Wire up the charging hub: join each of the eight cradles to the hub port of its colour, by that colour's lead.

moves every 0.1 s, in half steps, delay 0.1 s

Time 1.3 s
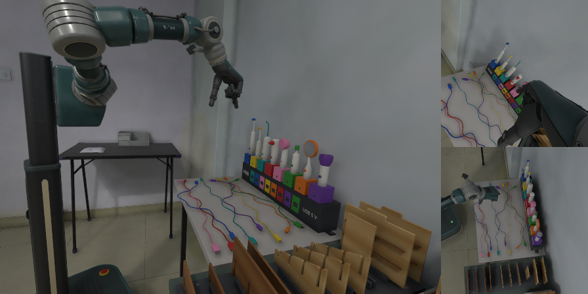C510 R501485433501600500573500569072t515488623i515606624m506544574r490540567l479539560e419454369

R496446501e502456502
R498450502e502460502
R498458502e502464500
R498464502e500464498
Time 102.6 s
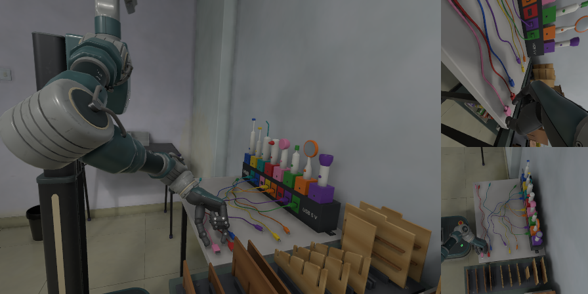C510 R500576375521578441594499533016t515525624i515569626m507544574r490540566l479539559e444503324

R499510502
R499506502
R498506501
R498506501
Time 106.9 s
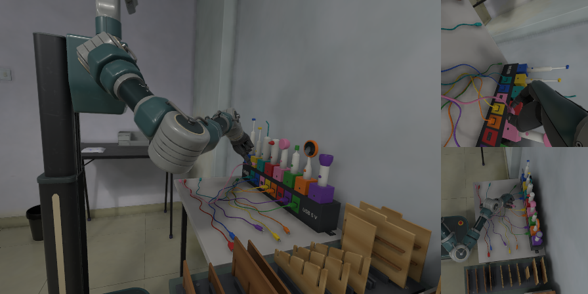C510 R530543458561579504493500600004t516533624i516559626m507545563r490543557l478541551e478511355

R528586552502462501500
R530580538502468501500
R527568527500474500500
R520548518501484498500
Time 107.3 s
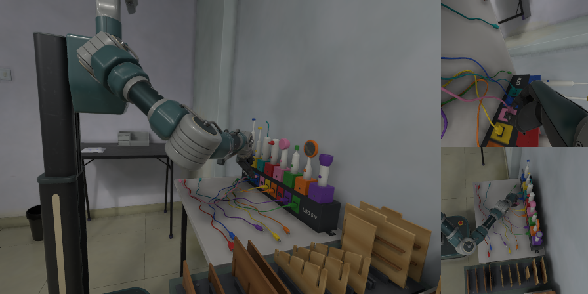C510 R537563471558579522465500594004t516532624i516559626m507545563r490543557l478541551e485512368

R511530512t501510497i501491497r500501499
R500514506t501508497i501492497
R498502501t500505499i500495499r499500500
Rm500499502r500499502l500500501
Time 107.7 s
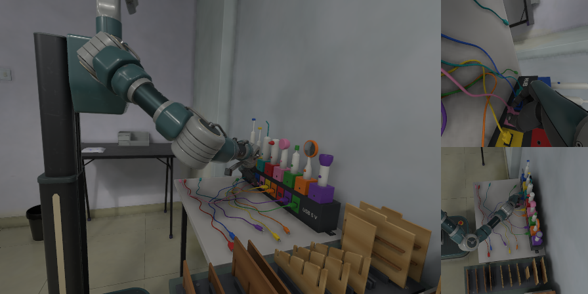C510 R540568474557578525460500592005t516532624i516559626m507545563r490543556l478541551e485513371

Rm500499503l501499502
Rt501507498i501493498r500499502
R503498503499496502500t501508498i501492497m499500500r500500501
R511498505497494503500t501510497i501490497r500500499l500501499
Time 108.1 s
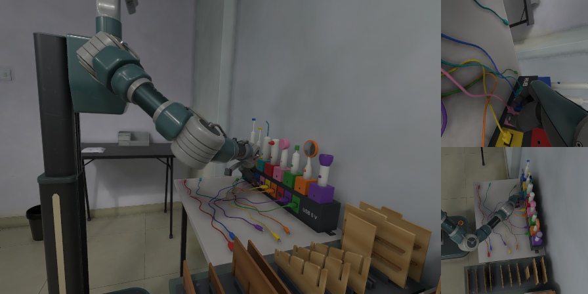C510 R540568474557578525460500592004t515532624i515560626m507544566r490542558l479541553e486513371

R510498507497496503500m500501498r500501498
R508498507499498502500
R509496505l500500499
R507498504m500500499r500500499
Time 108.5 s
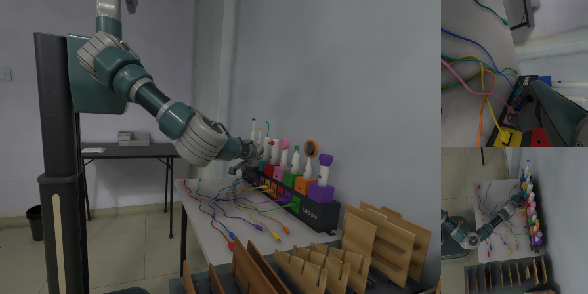C510 R542568475554580526457500590004t515533624i515560626m507545564r490543557l478542552e487512374

Rt501510497i502489496
Rt500512497i502487496
Rt500514496i502485495
Rt501516495i503484494
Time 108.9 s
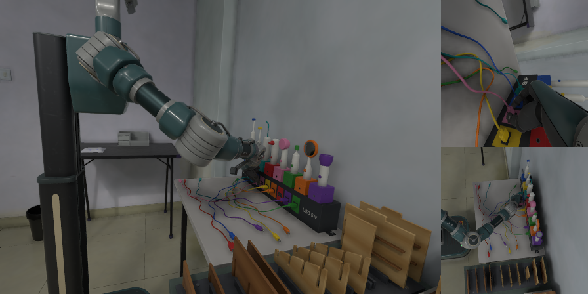C510 R543568475554580526457500590004t516533624i516559626m507545563r490543556l478541551e487512374

Rt501520493i504479492
R506498502501500496500t502529488i505471487
R508498502502498492500t502530487i504471486
R508500502503498490500i503471485
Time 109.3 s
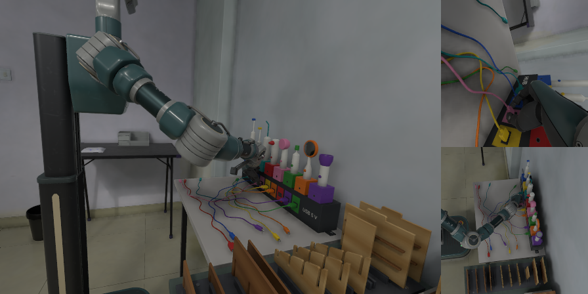C510 R543568475555579527457500590003t517534624i518559626m507545563r490543556l478541551e487512374

R510498501503498489500i504470485
R512498502
hold
hold
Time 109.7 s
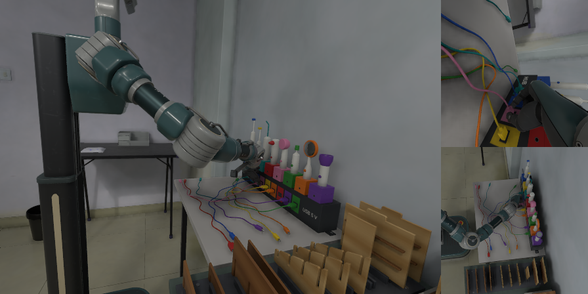C510 R544568475558576529455500589003t517534624i517559626m507545563r490543556l478541551e486513374

R513498504
R517498505501500498500
R519496506
R521496506
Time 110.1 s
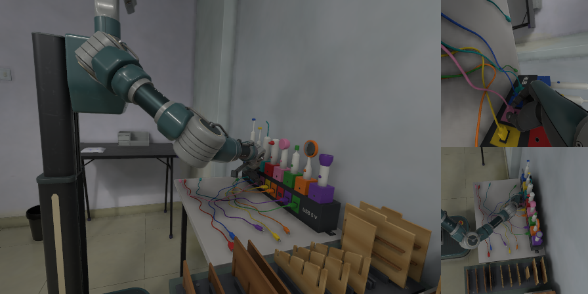C510 R544568475558576529455500589003t518534624i517559626m507545563r490543556l478541551e486513374

R524498505
R522498503
R522498503501500496500
hold
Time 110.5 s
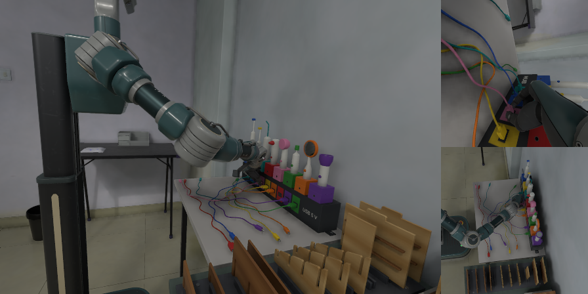C510 R545568476557576529454500589002t519535624i517559626m507545563r490543556l478541551e487513376

hold
R507496504t499521492i503476490
R496496505t500507498i501491498
R496498505t500499500i499500500
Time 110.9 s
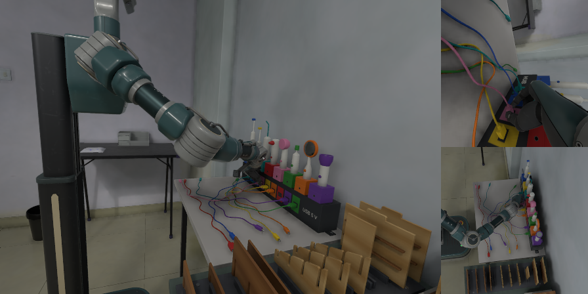C510 R545568476558576530454500589003t520534624i519559626m507545563r490543556l478541551e487513375

Ri497501500
R497498503t499499499i499502499
Rt499499499i499502499
Rt498496500i499507499m500500502r500499501l500499501
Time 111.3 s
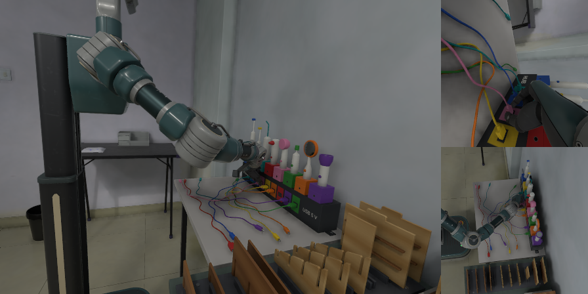C510 R545568476559575530454500589007t520531624i516561626m507545563r490543556l478541551e487513375

R494496500t496492501i499508500m500501504r500499504l500499504
R485488495500502500500t495492501m500499506l500499503
R474478488502506501500t497497500i500502500m500499503r500499507l501499506
R467470478504514499500t499501500m500498505l501499504
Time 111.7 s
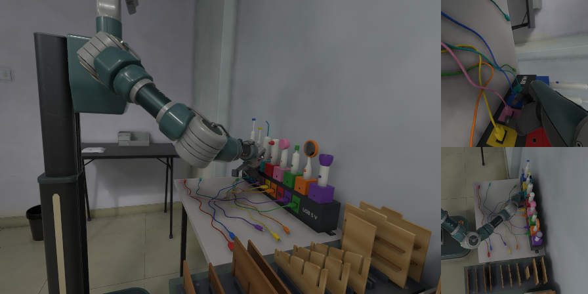C510 R543566476559575529455500590018t516523625i515569626m507545568r490541560l478540555e486512371

R462468468507524498500r500499504l501499504
R462468453509530497500t499501500i499499500m500500505r500500502
R467472442509532497500m500500502
R481482432509534497500m500500502r500500501
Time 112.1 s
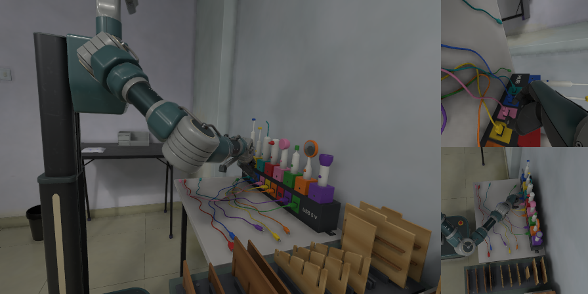C510 R536559467565573522472495596016t515525624i515569626m507543573r490540565l479539559e477515358

R491492426509536497500
R498498424507536496500
R500502425506536495500
R498504424504536495500
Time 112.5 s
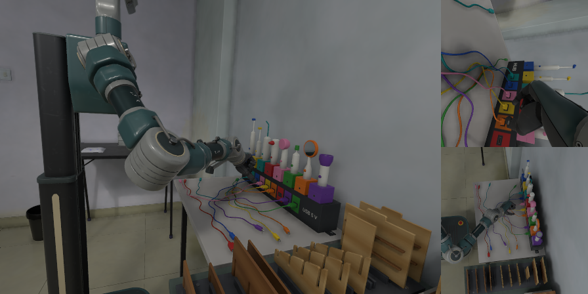C510 R535558452570571511495490599015t515525624i515568626m507543574r490540566l479539559e466520350

R493504425503536497500
R487504425503536497500
R483504426501536498500
R478502427500536500500
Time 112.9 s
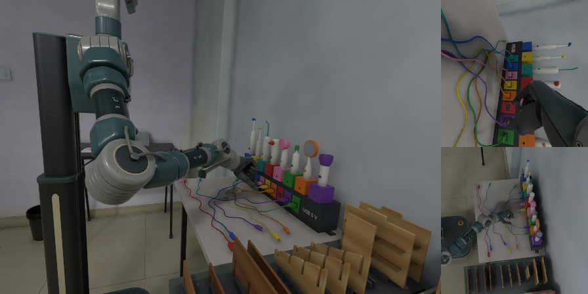C510 R534558434572569494521486597015t515525624i515568626m507543574r490540566l479539559e451526345

R474502427500536500500
R472504427498536501500
R469502428497536503500
R466502431498536506500
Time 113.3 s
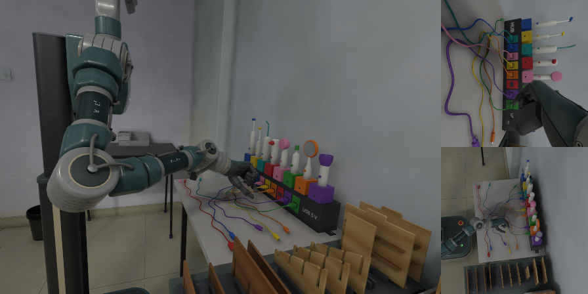C510 R529559415566570473549486586015t515525624i515568626m507543574r490540566l479539559e432530342

R465502435498536506500
R465504435498536508500
R463506435498536508500
R465510435499536510500
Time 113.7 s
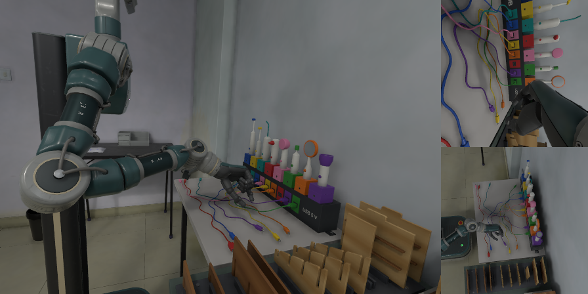C510 R522560401555572458569489572015t515525624i515568626m507543574r490540566l479539559e423531342

R467514438501534511500
R470522439501534511500
R474528442500534513500
R480536454501530511500
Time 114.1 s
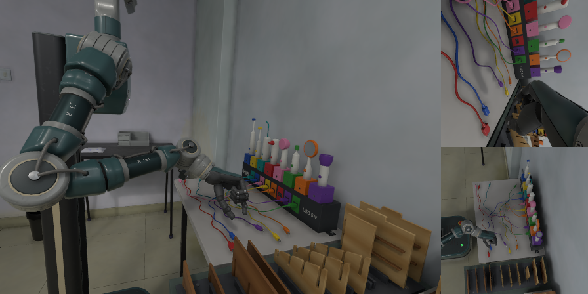C510 R513564384535577446587495549015t515525624i515568626m507543574r490540566l479539559e413532344

R488540469500524508500
R496536486501514504500
R501526496499506502500
R500514500
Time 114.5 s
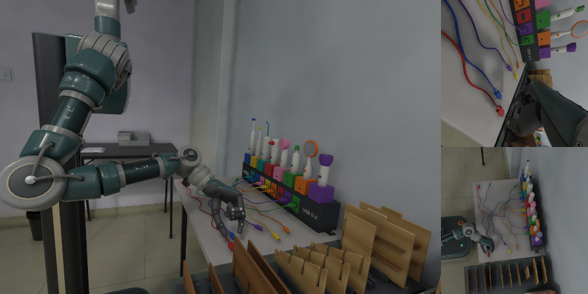C510 R511572378522579442594500535015t515525624i515568626m507543574r490540566l479539559e411535348

R499504502
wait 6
R499500502
hold
hold
R499498502
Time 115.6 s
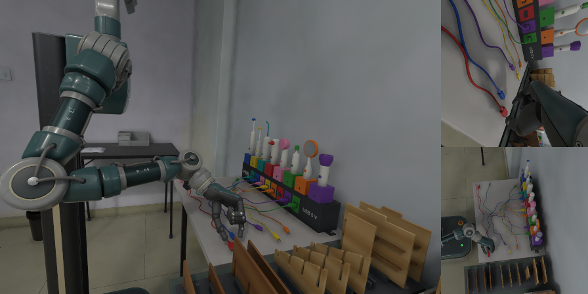C510 R511573378522578442594500535015t515525624i515568626m507543574r490540566l479539559e411535349

R498500501
R496506499
R497510497
R496510499
R498510501
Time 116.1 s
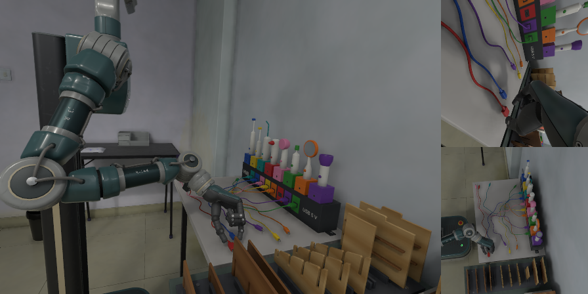C510 R511575377522578442594500535015t515525624i515568626m507543574r490540566l479539559e410535349

R498510501
R499510502
R499510502
R499508502
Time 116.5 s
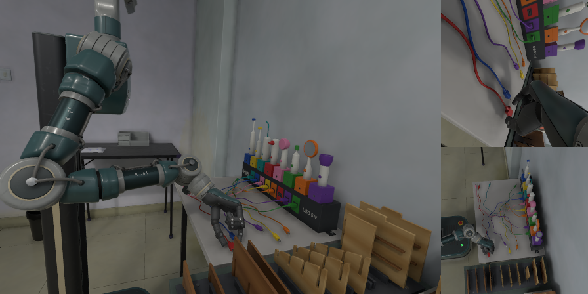C510 R511577377522578442594500535015t515525624i515568626m507543574r490540566l479539559e410535349

R498508501
R498506501501502498500
R498506501
R500508500500500500500t501500500
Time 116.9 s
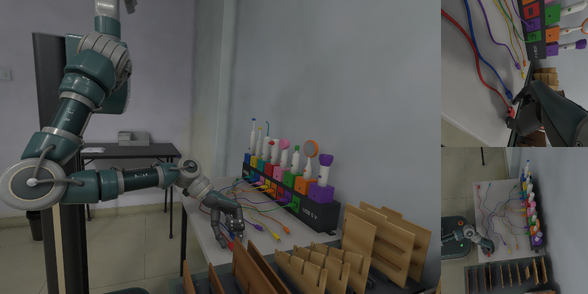C510 R511579377522578442594499534015t514525624i514568626m507543574r490540566l479539559e409536350

R500500500i501500500
hold
hold
R498500501
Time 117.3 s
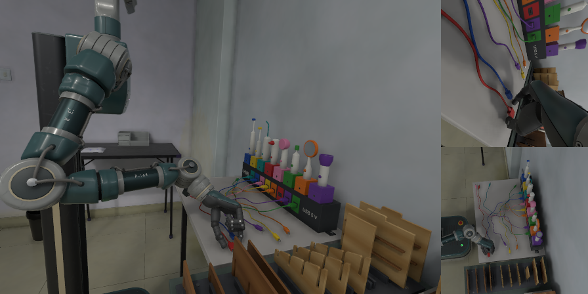C510 R511578377522578442594499535015t515525624i515569626m507543574r490540566l479539559e409536350

Rt501501500
hold
Rt501504500i500495500
R500502500t500505500
R500504500i500494500
Rt501504500i501493500
R498504499t501504500i501493500
